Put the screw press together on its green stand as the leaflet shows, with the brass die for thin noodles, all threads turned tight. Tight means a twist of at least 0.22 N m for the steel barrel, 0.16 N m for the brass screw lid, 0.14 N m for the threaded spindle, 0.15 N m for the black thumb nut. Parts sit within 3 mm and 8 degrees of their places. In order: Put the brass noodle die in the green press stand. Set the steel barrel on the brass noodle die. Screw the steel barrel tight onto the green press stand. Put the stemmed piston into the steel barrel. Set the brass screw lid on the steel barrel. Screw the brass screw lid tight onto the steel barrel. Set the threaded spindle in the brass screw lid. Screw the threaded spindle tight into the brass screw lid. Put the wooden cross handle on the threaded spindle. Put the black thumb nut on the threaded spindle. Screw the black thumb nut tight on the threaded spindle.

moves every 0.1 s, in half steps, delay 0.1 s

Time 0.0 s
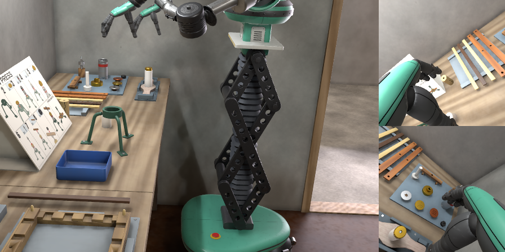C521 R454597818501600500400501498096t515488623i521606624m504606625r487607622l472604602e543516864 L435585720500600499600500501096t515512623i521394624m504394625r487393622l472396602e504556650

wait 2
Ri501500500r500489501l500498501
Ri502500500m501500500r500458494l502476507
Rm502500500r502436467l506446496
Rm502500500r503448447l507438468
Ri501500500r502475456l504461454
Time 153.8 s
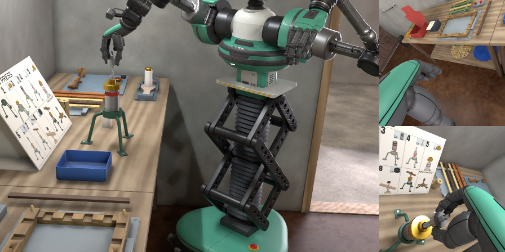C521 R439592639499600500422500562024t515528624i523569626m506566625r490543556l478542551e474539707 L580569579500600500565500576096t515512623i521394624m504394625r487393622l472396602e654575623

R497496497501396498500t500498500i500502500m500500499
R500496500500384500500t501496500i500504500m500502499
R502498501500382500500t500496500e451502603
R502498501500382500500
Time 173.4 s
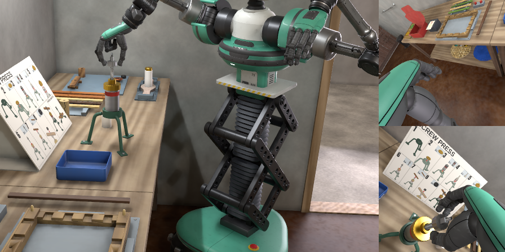C521 R439593638500600500401500486036t515522625i524572625m506572625r490541559l478541554e462540725 L579569578500600500565500576096t515512623i521394624m504394625r487393622l472396602e654575623

R499500502500392500500r500498503l500500503
R497500501500392500500m500499500r500499503l500500502
R497500501500396500500e479540548
R497500501500402500500r500500502
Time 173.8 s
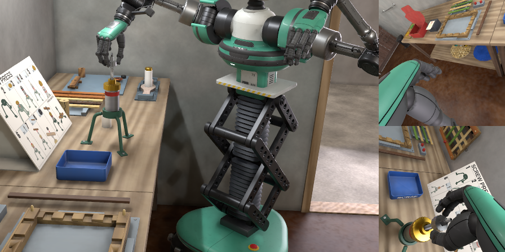C521 R439593638500600501441500419034t515522625i524571625m506571625r490539564l478540558e455546742 L579569579500600500565500576096t515512623i521394624m504394625r487393622l472396602e654575623

R498500499500404500500r500501502l500500501
R498500499500402500500
R498502499501400498500l501499501
R498502499501396498500
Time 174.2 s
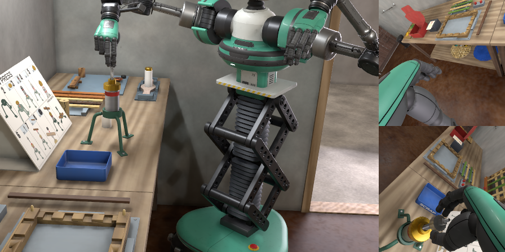C521 R439592638499600501511501401034t515522625i524571625m506571625r490540566l478540559e452554744 L579569579500600500565500576096t515512623i521394624m504394625r487393622l472396602e654575623

R501502498501398498500
R503502499500404500500
R503502499500418500500
R503500499500454500500
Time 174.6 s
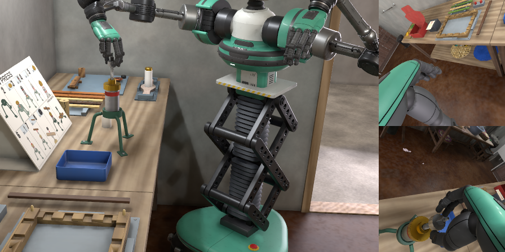C521 R439593638500600500574500433034t515522625i524571625m506571625r490540566l479539560e455560726 L579569578500600500565500576096t515512623i521394624m504394625r487393622l472396602e654575623

hold
R500498504501498503500
Rt500502500
R500500500
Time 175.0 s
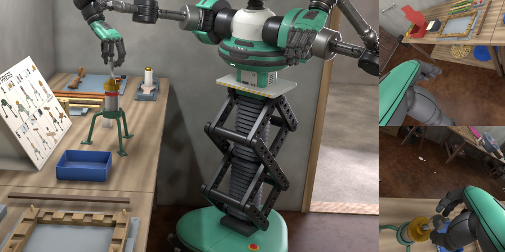C521 R439593638500600500582500443034t515522625i524571625m506571625r490540566l479539560e459560718 L579569579500600500565500576096t515512623i521394624m504394625r487393622l472396602e654575623

Rt500505500i500496500m500496500
Rt500501500i500495500m500495500
Ri500495500m500495500
Ri500495500m500495500
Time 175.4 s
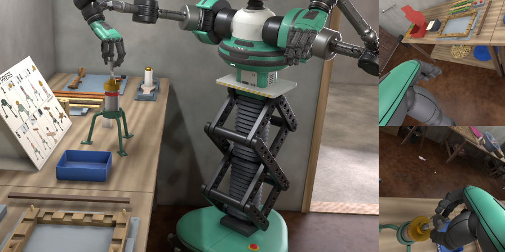C521 R439593638500600500582500443029t515523625i524567625m506567625r490540566l479539560e459560718 L579569578500600500565500576096t515512623i521394624m504394625r487393622l472396602e654575623

Ri500495500m500495500
Ri500495500m500495500
Ri499500500m500495500
Rm500497500
Rt500508499i499497499m500499499
